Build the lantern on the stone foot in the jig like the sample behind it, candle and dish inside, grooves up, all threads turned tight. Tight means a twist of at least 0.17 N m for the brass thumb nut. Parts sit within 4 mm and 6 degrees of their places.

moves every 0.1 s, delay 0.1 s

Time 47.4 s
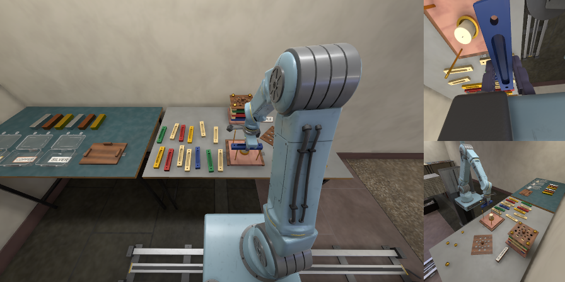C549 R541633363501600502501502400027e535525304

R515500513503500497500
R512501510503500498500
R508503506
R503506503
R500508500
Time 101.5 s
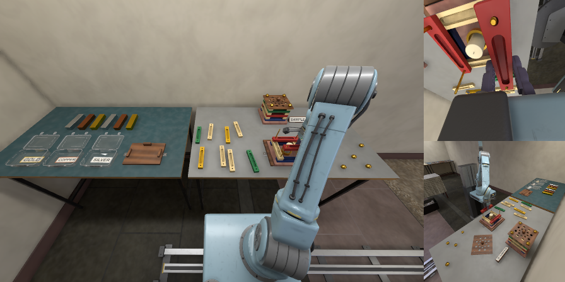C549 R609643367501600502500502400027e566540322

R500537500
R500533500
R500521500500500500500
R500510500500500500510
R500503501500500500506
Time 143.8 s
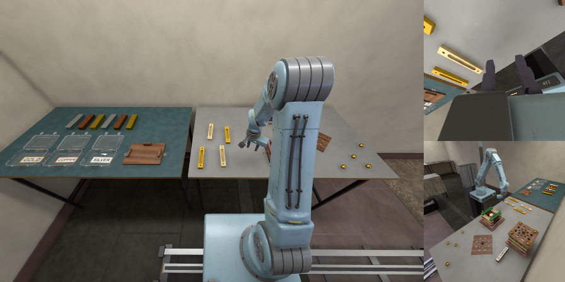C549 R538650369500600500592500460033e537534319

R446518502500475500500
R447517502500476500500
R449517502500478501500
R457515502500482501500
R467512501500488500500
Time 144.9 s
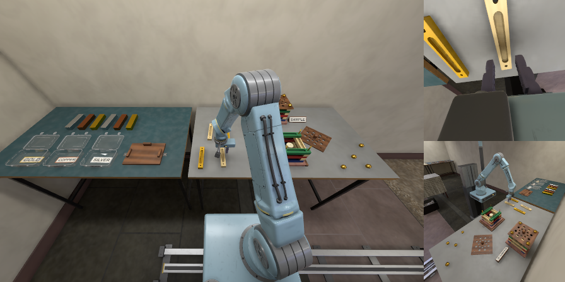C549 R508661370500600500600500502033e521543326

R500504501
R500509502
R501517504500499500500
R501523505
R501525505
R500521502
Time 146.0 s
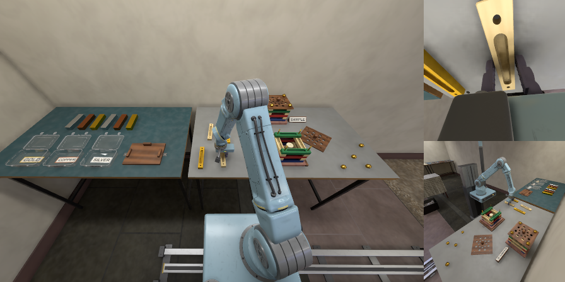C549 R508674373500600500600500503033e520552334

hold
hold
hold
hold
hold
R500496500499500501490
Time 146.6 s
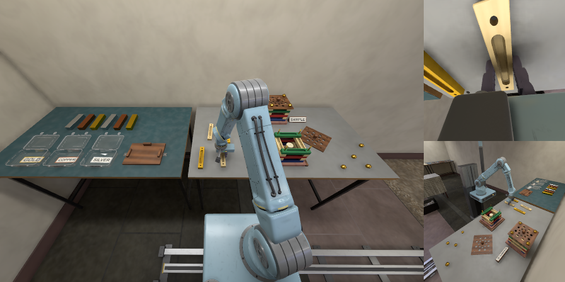C549 R508674373500600500600500503027e520552334

R500489500
R500475500500500500500
R500462500
R500452500
R500448500
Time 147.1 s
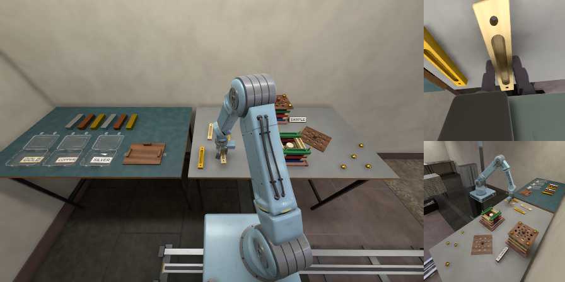C549 R509662373500600500600500503027e523543326

R500447500
R500449500
R500456501
R500467500
R500480501
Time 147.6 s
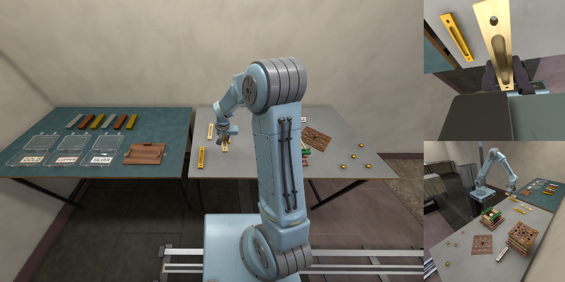C549 R508635373500600500600500503027e527531313

R500491500
R500498500
hold
hold
B500497500
B500490500
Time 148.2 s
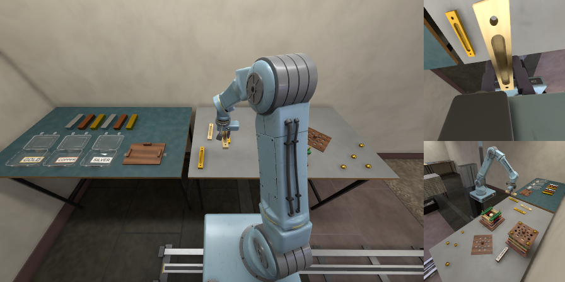C549 R509632373500600500600500503027e527530311

B500480500
B500470500
B500460501
B499452501
B499445500
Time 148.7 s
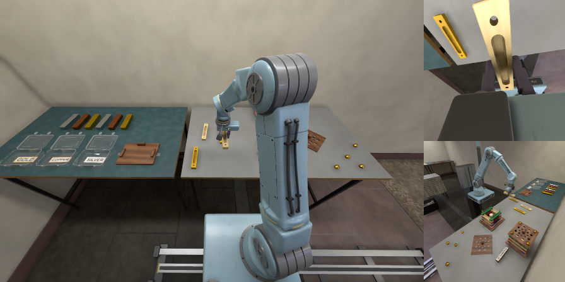C549 R509632373500600500600500503027e530530311

B500440500
B500436501
B499435501
B499435500
B499437500
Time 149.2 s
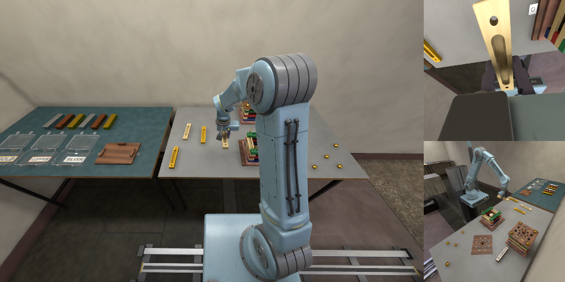C549 R509632373500600500600500503027e531530312

B499440501
B500446501
B500453500
B499460500
B499469500
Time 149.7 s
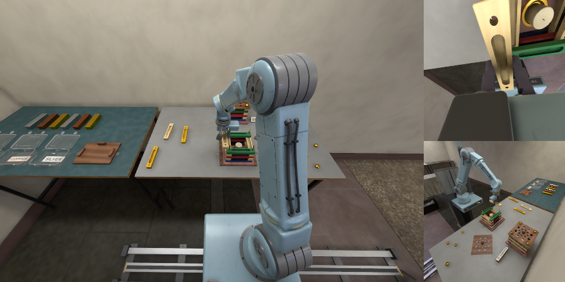C549 R508632373500600500600500503027e527530311

B500479501
B500489500
hold
hold
hold
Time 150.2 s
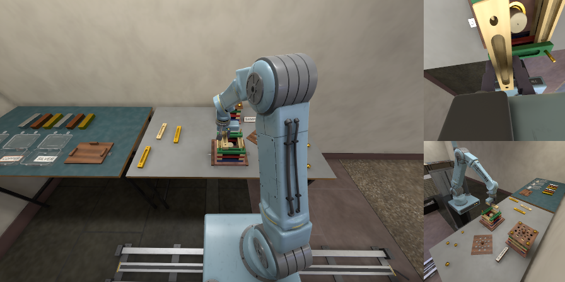C549 R508632373500600500600500503027e527530312

hold
hold
R502502499500502500500
R503504498501503500500
R502504498501503499500
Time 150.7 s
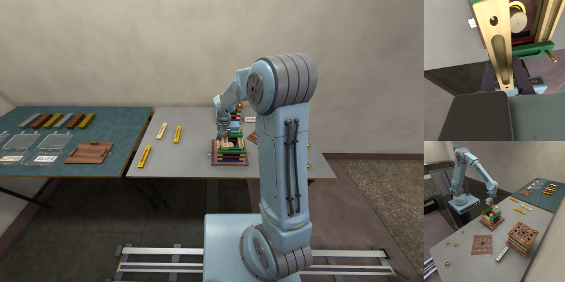C549 R509633372500600501600500501027e527530311

R501501499500501499500
R500500500
hold
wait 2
R499500500
hold
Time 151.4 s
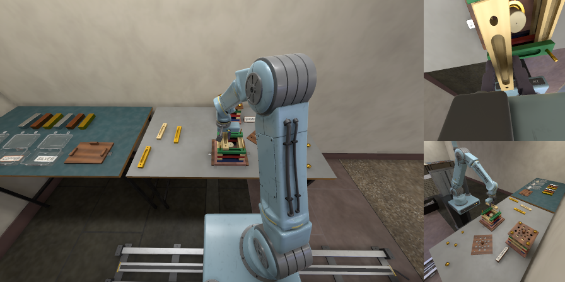C549 R509633372501600501600499500027e527530311

hold
hold
R494500508501500502500
R488500515503500503500
R487501516503500503500
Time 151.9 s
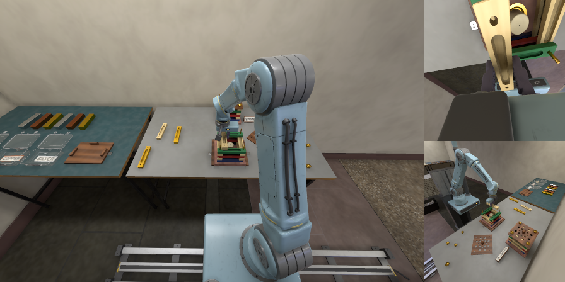C549 R507633375498600502600502500027e526532313

R488501513503500503500
R493503508
R498506503
R500508500
R501509500
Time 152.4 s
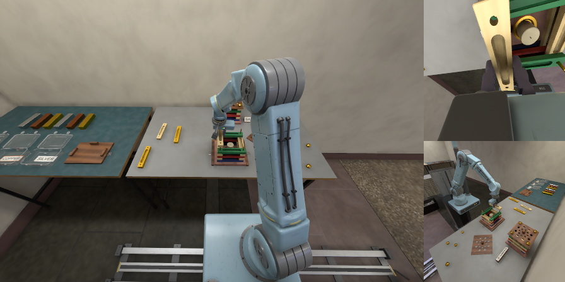C549 R503635379496600505600504500027e525534316

R500509500
R500508500
R500508500499501499500
R500507500498501498500
R499504500
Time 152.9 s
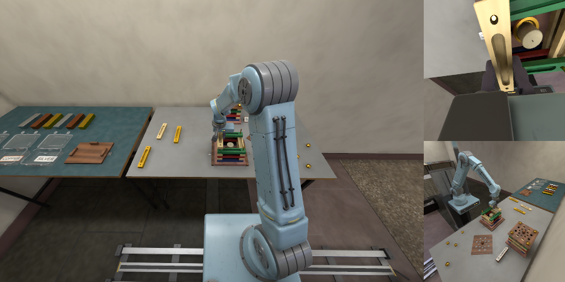C549 R504640379498600503600502499027e524536318

hold
R500500500500500500500
hold
R500501500
R500503500499500500500
R499505500498500499500
R500509500
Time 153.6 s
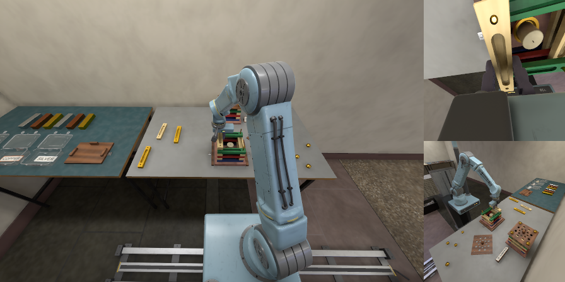C549 R503641379498600502600502500027e523537320

R500511500499500499500
R500509500
R499505500500500499510
R499502500500500499506
R498501500
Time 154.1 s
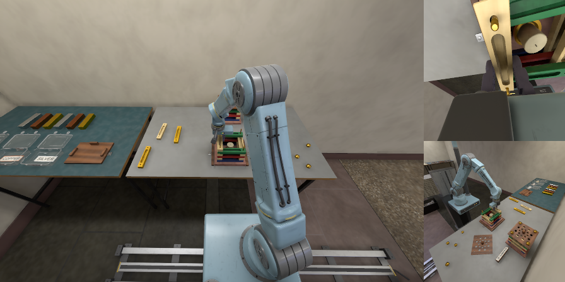C549 R503645379500600501600500500034e521539322

hold
hold
hold
hold
hold
R500496500
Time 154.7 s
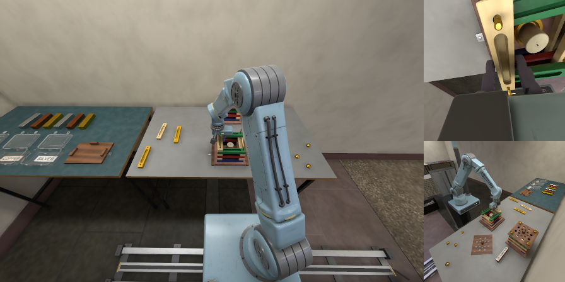C549 R503645379500600501600500500033e521539322

R500492500
R500486500
R500482500
R500485500
R500492500
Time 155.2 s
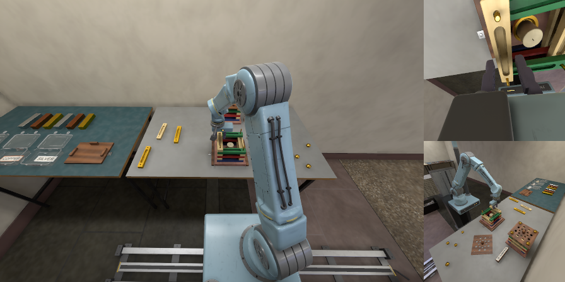C549 R503638379500600501600500500033e522536318

R500498500499500500500
R500499500
hold
hold
B500501500
B500505500
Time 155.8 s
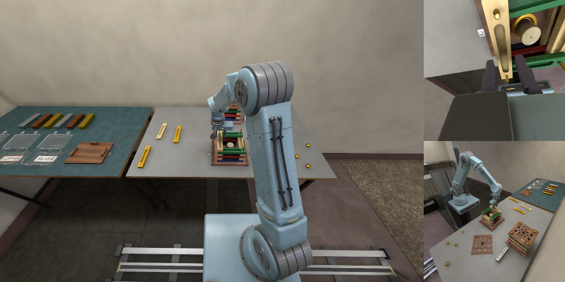C549 R503637379500600500600500500033e522536318

B501513500
B501523500
B500532499
B500540499
B501547499
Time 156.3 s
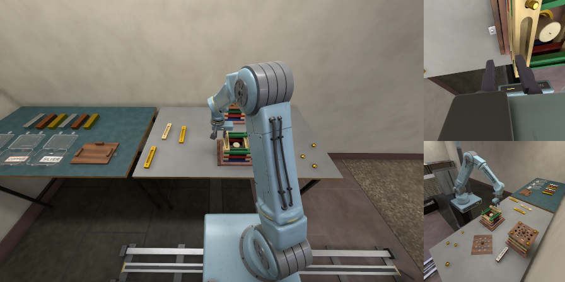C549 R503637379500600500600500500033e522536318

B501554499
B500558499
B500563499
B501566499
B501567499
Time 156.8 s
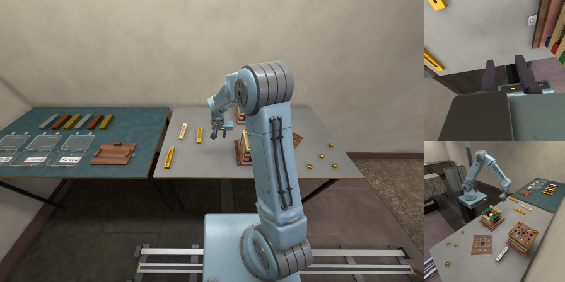C549 R503637379500600500600500500033e526536318

B500566499
B500565499
B500563499
B500559499
B501553499
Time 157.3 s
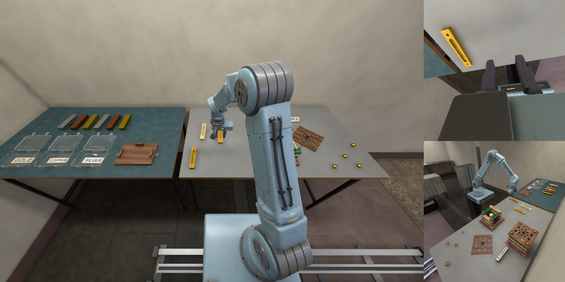C549 R503637379500600500600500500033e523536318

B501547499
B500541499
B499532500
B500523500
B501514500
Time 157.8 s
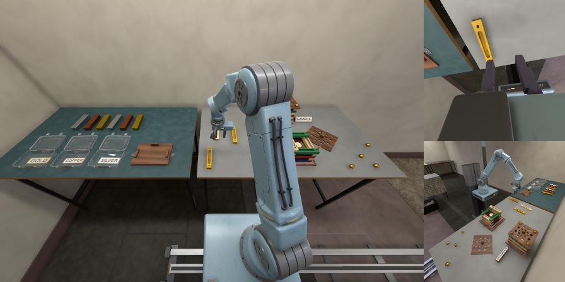C549 R503637379500600500600500500033e523536318

hold
hold
hold
hold
hold
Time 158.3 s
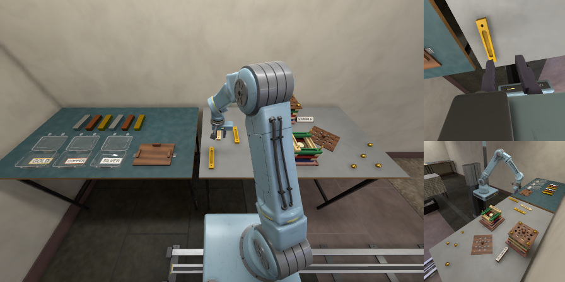C549 R503637379500600500600500500033e523536318

hold
R500502504
R500505509
R500511521500501500500
R501516531500502500500
R501521539500502500500
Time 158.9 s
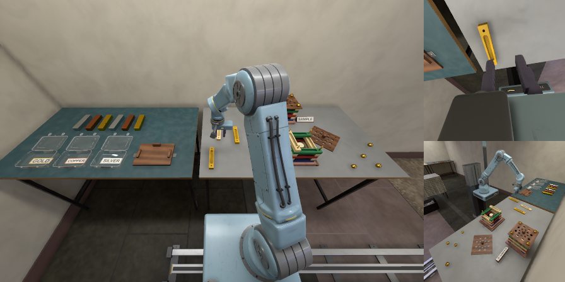C549 R503641386500600500600500499033e521542325

R501523543500503500500
R501524545500503500500
R501524545500502500500
R500523545501502501500
R500522542501503501500
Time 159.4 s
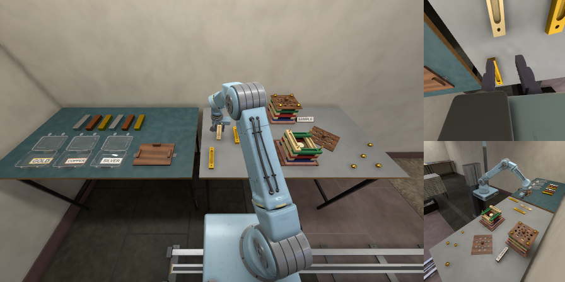C549 R503653409501600499600499494033e520564343

R501518535
R500514527
R500508517
R500504508500501500500
hold
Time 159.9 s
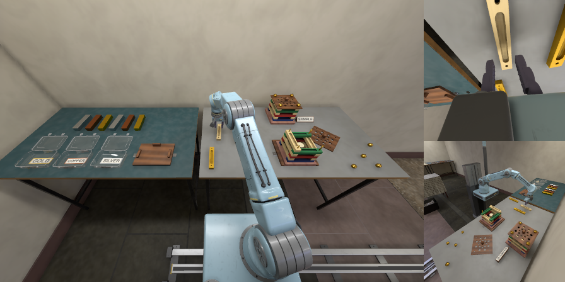C549 R503661424500600500600500492033e520579350

hold
hold
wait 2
R501500500
hold
hold
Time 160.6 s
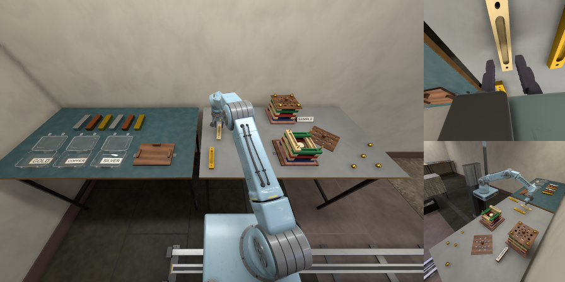C549 R503661424500600500600500491033e520579350

hold
R500504500
R501509501
R502517501501499500500
R502523502
R501524501
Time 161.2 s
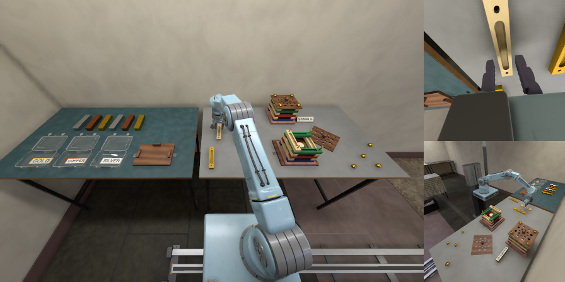C549 R504667425500600501600500492033e520583352

R501521501
R501514500
R500508500500499500487
R500504500
R501501500
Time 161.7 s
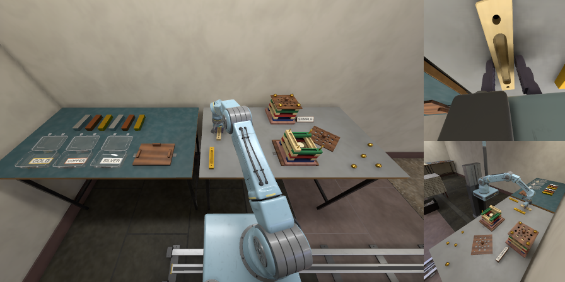C549 R504674425500600500600500493027e520587353

hold
R501500500
hold
R500500500500500500490
hold
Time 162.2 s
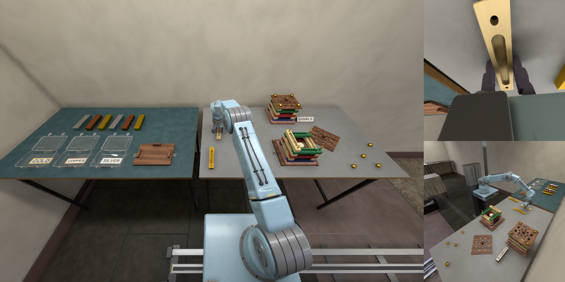C549 R505674425500600501600500493027e520587353

hold
R500496500
R500489500
R500476500
R500465500
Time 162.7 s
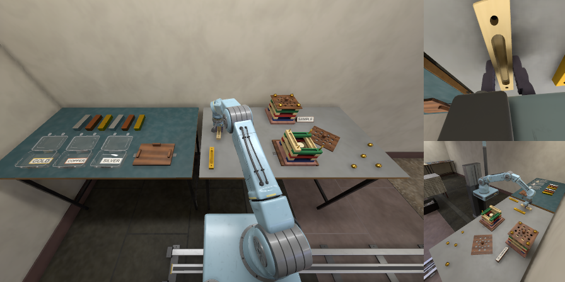C549 R505667425500600501600500493027e520584352

R500456500
R500451500
R500451500
R500452501
R500461500
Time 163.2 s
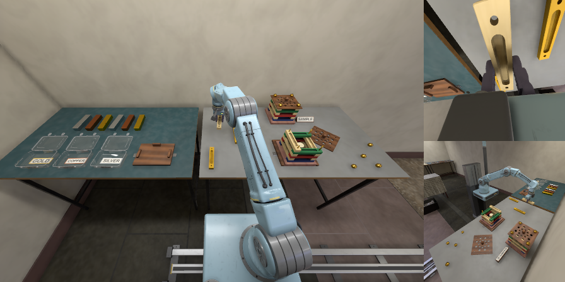C549 R505644425500600501600500493027e521572348

R500469500
R500482500
R500492501
hold
hold
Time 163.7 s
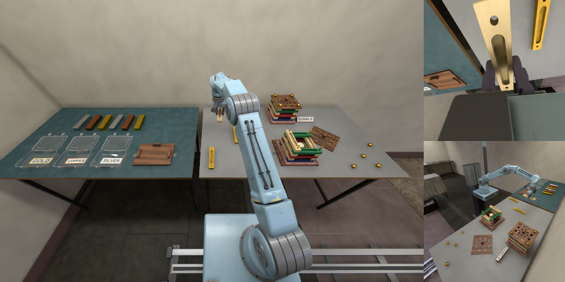C549 R505635425500600500600500493027e521569346

R500500500
hold
B500497500
B500491500
B500482500
B500472500
B500464500
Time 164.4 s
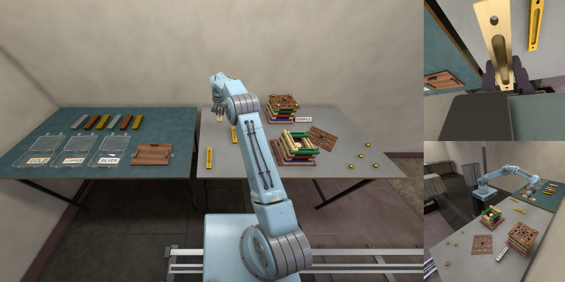C549 R505635425500600500600500493027e521569346

B500456501
B500449501
B499443501
B499439500
B500435500
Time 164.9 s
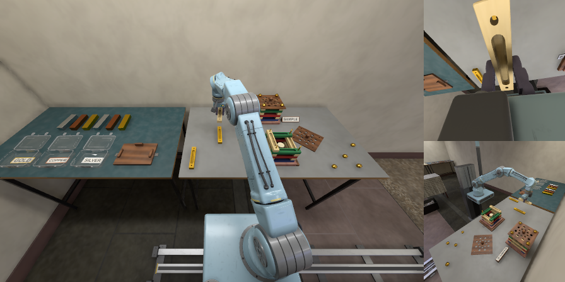C549 R505635425500600501600500493027e521569346

B500433501
B500434501
B500435501
B500437500
B500440500
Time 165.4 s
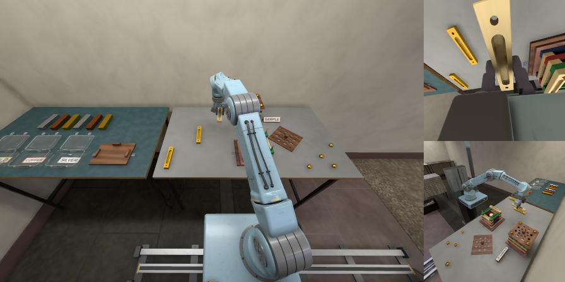C549 R505635425500600500600500493027e521569346

B499445501
B499451501
B500458500
B500466500
B500475500
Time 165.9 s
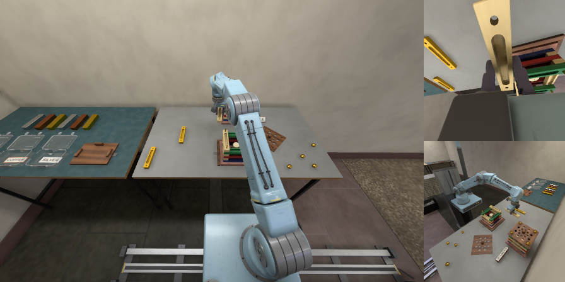C549 R504635425500600500600500493027e521569346

B500485500
hold
hold
hold
hold
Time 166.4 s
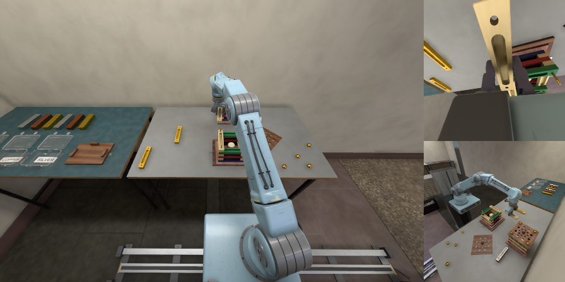C549 R505635425500600500600500493027e521569346

hold
hold
R503499496
R507498490
R515496478500499500500
R522496467500498500500
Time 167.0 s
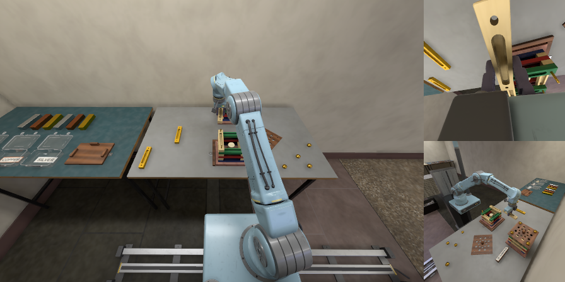C549 R507634422500600501600500493027e523562343

R529496459500498500500
R531498455
R533499452499498500500
R534499449
R535499449500498500500
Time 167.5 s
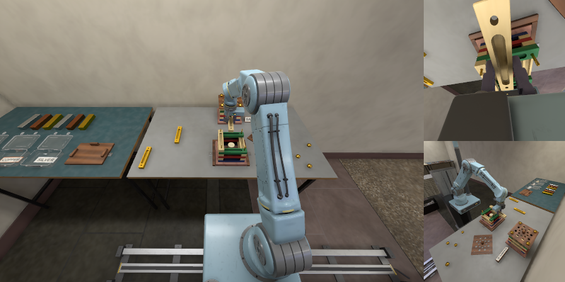C549 R525633396499600501600501497027e533540326

R535500449500497500500
R532500454
R526500462499499499500
R517500474
R509500487
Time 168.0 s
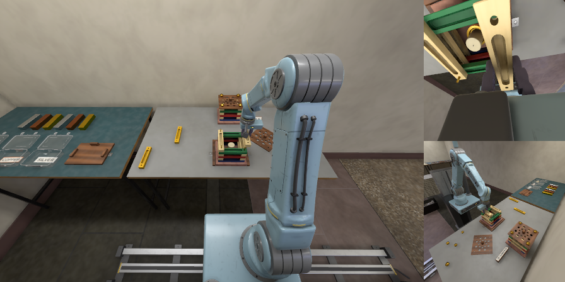C549 R540633374500600501600500500027e541529312

R504500496
hold
hold
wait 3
R499500500
hold
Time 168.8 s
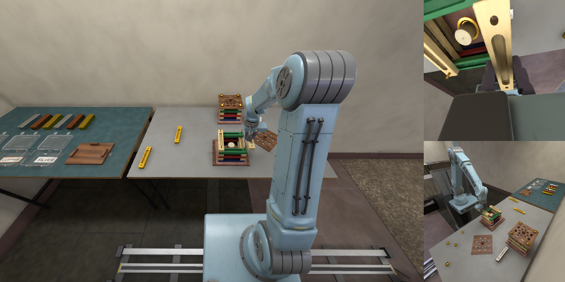C549 R541633373500600500600500500027e541529311

hold
R499500501500499501500
R494500507501499502500
R490499513503500503500
R488500514503500503500
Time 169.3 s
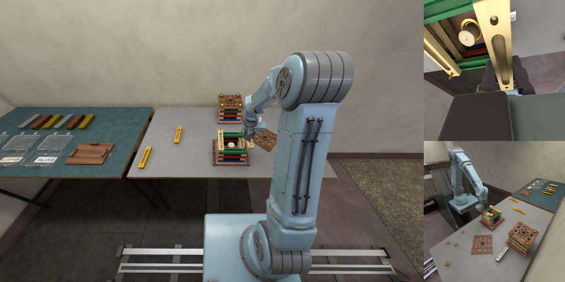C549 R539633375497600502600503501027e541530312

R490501512503500502500
R494504507
R498506503
R500507500
R500508499
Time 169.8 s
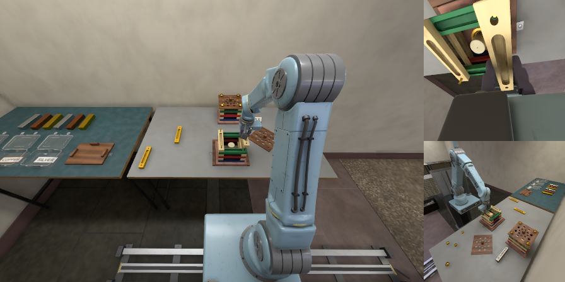C549 R536636379496600505600504501027e541531315

R500509499
R500509500
R500508500499500499500
R500506500498500498500
R500504500
